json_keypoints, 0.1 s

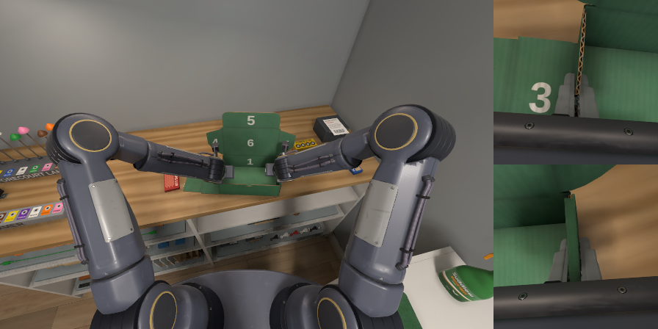R 549 -127 28, 58 -3 -82, -4 -100 0, 9. L 544 103 19, 56 -2 -83, -2 -100 0, 3. Base. Head 0 50. Camera 46 0 674, 64 0 -77, 0 -100 0
{"right": {"points": [479.8, -124.0, 125.5, 549.5, -112.4, 27.5, 548.4, -141.7, 27.6]}, "left": {"points": [477.0, 104.7, 118.6, 544.0, 91.3, 19.3, 544.5, 114.0, 19.2]}, "base": [0.0, 0.0, 0.000], "head": [0.001, 0.874]}

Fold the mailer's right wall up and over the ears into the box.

{"right": {"points": [479.9, -123.9, 108.0, 550.3, -112.1, 10.6, 549.2, -140.0, 10.4]}, "left": {"points": [477.2, 102.3, 111.1, 545.6, 91.5, 12.5, 545.9, 111.6, 12.6]}, "base": [0.1, 0.1, 0.001]}
